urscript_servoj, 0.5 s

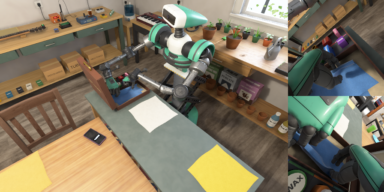R joints 60 37 -42 81 85 -81 -63, 566 -152 817, 8 0 -100, 1 100 0, 17, tips 15 31 124, 24 63 126, 6 63 125, -10 40 66, -22 40 59. L joints 67 13 -68 94 71 -68 -22, 428 -140 820, 0 -1 -100, 1 100 -1, 22, tips 15 -28 124, 24 -65 125, 6 -65 125, -10 -41 66, -22 -39 59. Torso joints 194. Base. Camera 996 783 1717, -44 -59 -68, -78 63 -4
servoj([1.0406, 0.6403, -0.7371, 1.4142, 1.4869, -1.4104, -1.1040]) # right
rq_move(210) # right
set_thumb([0.015, 0.031, 0.124]) # right
set_index([0.024, 0.063, 0.126]) # right
set_middle([0.006, 0.063, 0.125]) # right
set_ring([-0.010, 0.040, 0.066]) # right
set_little([-0.022, 0.040, 0.059]) # right
servoj([1.1764, 0.2330, -1.1939, 1.6346, 1.2402, -1.1814, -0.3762]) # left
rq_move(195) # left
set_thumb([0.015, -0.028, 0.124]) # left
set_index([0.024, -0.065, 0.125]) # left
set_middle([0.006, -0.065, 0.125]) # left
set_ring([-0.010, -0.041, 0.066]) # left
set_little([-0.022, -0.039, 0.059]) # left
set_torso([0.194])
set_base([0.000, 0.000, 0.0000])

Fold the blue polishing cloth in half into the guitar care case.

servoj([1.0188, 0.6536, -0.7327, 1.4369, 1.4769, -1.3828, -1.1162]) # right
rq_move(232) # right
set_thumb([0.015, 0.035, 0.124]) # right
set_index([0.024, 0.058, 0.126]) # right
set_middle([0.006, 0.058, 0.125]) # right
set_little([-0.021, 0.040, 0.059]) # right
servoj([1.1722, 0.2285, -1.1975, 1.6257, 1.2362, -1.1762, -0.3805]) # left
rq_move(217) # left
set_thumb([0.015, -0.032, 0.124]) # left
set_index([0.024, -0.060, 0.125]) # left
set_middle([0.006, -0.060, 0.125]) # left
set_ring([-0.010, -0.041, 0.065]) # left
set_little([-0.021, -0.040, 0.059]) # left
set_base([0.000, 0.000, -0.0002])
